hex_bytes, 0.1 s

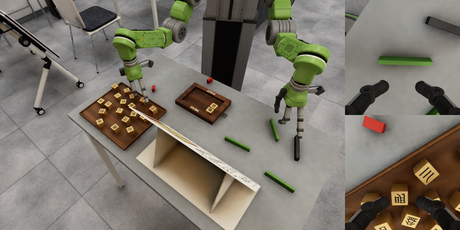R -203 716 747, 1 100 0, 32 -1 -95, 126, tips 18 -100 131, 18 104 128, -18 25 146, -18 -25 147. L 374 687 544, 0 100 0, -2 0 -100, 126, tips 18 104 128, 18 -104 128, -18 -25 147, -18 25 147. Base. Camera 782, -5 77 64, 100 6 0

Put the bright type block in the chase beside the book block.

7EF7FA8028097E981600080081280F800800800800800800800800800800800800800800800000800800800800800800800800800800800800800800800
